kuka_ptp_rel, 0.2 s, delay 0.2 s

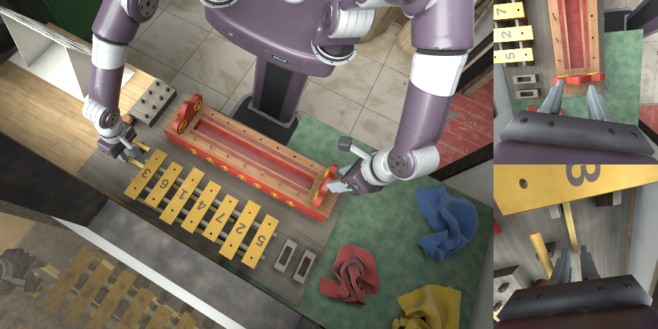R joints 3 60 16 65 0 33 88, 582 -213 826, 10 0 -99, 99 -1 10, 21. L joints 36 26 17 96 17 52 28, 393 369 995, 0 -27 -96, -97 24 -7, 45. Torso joints 731. Base. Camera 716 249 1675, -33 -14 -93, -50 87 5

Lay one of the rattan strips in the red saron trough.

R: PTP_REL {A1 -0.03, A2 1.35, A3 -0.16, A4 -1.02, A5 -0.01, A6 -0.17, A7 0.03}
